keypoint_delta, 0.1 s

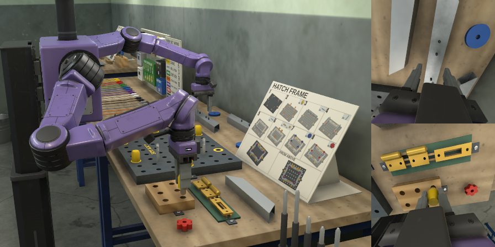R -14 488 1137, 0 100 0, 33 0 -94, 27. L 71 505 1995, 0 100 0, 95 0 32, 55. Base. Camera 1384, 0 27 96, 100 1 0

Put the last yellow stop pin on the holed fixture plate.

R509459530503500491497500508 L500500500 B500500500
